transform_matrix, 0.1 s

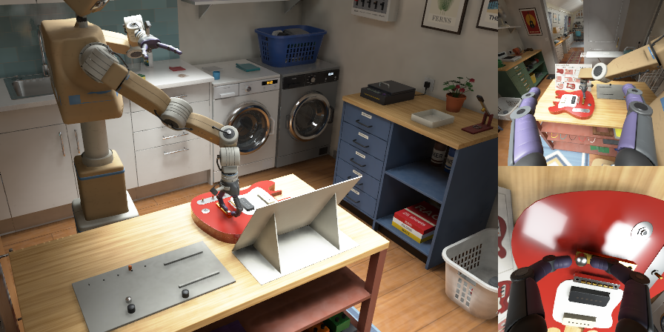R 382 -524 60, 0 0 -100, -28 96 0, 25, tips 0 -21 130, 0 21 131. L 295 -60 554, 21 -95 -21, -98 -21 0, 126, tips 0 75 146, 0 -74 147. Base. Camera -193 -1805 979, 40 79 -46, 90 -44 3
right matrix: -0.959 -0.283 0.002 0.382 -0.283 0.959 -0.003 -0.524 -0.001 -0.003 -1.000 0.060; gripper: 0.025; thumb: 0.000 -0.021 0.130; index: 0.000 0.021 0.131
left matrix: 0.047 -0.977 0.207 0.295 -0.209 -0.212 -0.955 -0.060 0.977 0.001 -0.214 0.554; gripper: 0.126; thumb: 0.000 0.075 0.146; index: 0.000 -0.074 0.147
base: 0.000 0.000 0.000

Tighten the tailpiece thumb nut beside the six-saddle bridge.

right matrix: -0.724 -0.690 0.002 0.382 -0.690 0.724 0.000 -0.524 -0.001 -0.002 -1.000 0.060; index: 0.000 0.022 0.131
left matrix: 0.045 -0.977 0.207 0.295 -0.209 -0.212 -0.955 -0.060 0.977 0.000 -0.213 0.554
